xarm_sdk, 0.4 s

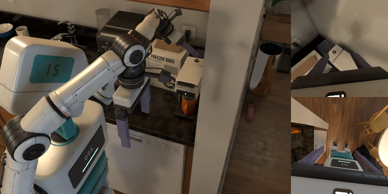R 299 60 470, 0 0 -100, 0 -100 0, 128. L 292 672 332, 51 42 -75, 70 -71 9, 90. Camera 565 -436 1109, -31 66 -69, 92 38 -5
right.set_servo_cartesian([299.3, 60.1, 470.2, -179.9, 0.1, -0.1])
right.set_gripper_position(850)
left.set_servo_cartesian([292.2, 671.6, 332.1, 173.3, -41.0, 49.3])
left.set_gripper_position(595)

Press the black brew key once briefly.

right.set_servo_cartesian([299.1, 60.0, 470.2, -179.9, 0.0, -0.1])
left.set_servo_cartesian([267.7, 625.5, 361.1, 179.0, -41.0, 45.6])
left.set_gripper_position(850)
